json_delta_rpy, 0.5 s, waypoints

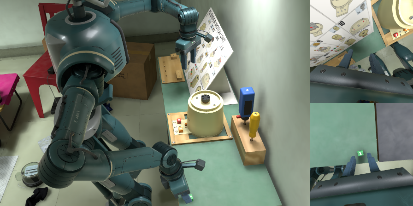R 306 -408 837, 29 2 -96, 10 -100 1, 34. L 403 126 980, 1 0 -100, -72 -69 0, 50. Base. Camera 217 -1039 1734, 2 78 -63, 99 -8 -7

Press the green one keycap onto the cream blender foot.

{"right": {"position": {"x": 6.3, "y": 2.3, "z": -15.7}, "rotation": {"roll": 0.0, "pitch": 0.0, "yaw": -0.4}}, "left": {"position": {"x": 0.4, "y": -0.4, "z": -0.4}, "rotation": {"roll": 0.3, "pitch": 0.2, "yaw": -0.4}}, "base": {"forward": 0.2, "left": 0.4, "turn_left": 0.0}}
